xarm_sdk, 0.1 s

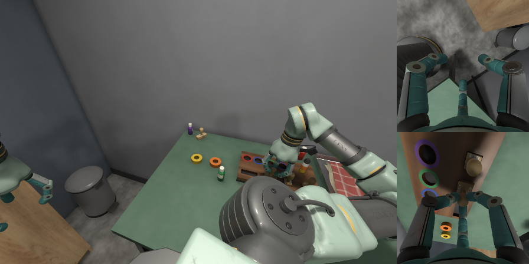R 16 -575 77, 8 -4 -100, 10 99 -3, 16, tips 0 -16 146, 14 8 146, -14 8 146. L 532 -41 183, 16 13 -98, 98 6 17, 67, tips 0 41 146, 36 -21 147, -36 -21 146. Base. Head -60 34. Camera 66 -80 534, 41 -72 -57, -87 -50 0
right.set_servo_cartesian([15.6, -574.9, 77.3, -178.3, 4.6, 174.6])
right.set_gripper_position(94)
right.move_thumb(0.0, -15.6, 145.6)
right.move_index(14.0, 8.2, 145.8)
right.move_middle(-13.8, 7.8, 146.0)
left.set_servo_cartesian([532.3, -41.3, 183.1, 170.4, -7.0, 94.7])
left.set_gripper_position(399)
left.move_thumb(0.0, 41.2, 146.3)
left.move_index(35.7, -20.7, 146.9)
left.move_middle(-36.0, -20.6, 146.3)
base.move(0.0, 0.0, 0.0)
head.move(-60.3, 34.4)

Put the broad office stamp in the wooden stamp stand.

right.set_servo_cartesian([16.3, -574.9, 75.4, -178.3, 4.5, 174.6])
right.set_gripper_position(5)
right.move_thumb(0.0, -7.3, 141.3)
right.move_index(2.4, 1.7, 139.4)
right.move_middle(-1.2, 0.4, 139.2)
left.set_servo_cartesian([532.3, -41.5, 183.1, 170.5, -7.0, 94.7])
left.set_gripper_position(401)
left.move_thumb(0.0, 41.9, 146.3)
left.move_index(35.8, -20.9, 146.8)
left.move_middle(-36.1, -20.8, 146.3)
base.move(0.1, 0.1, 0.0)
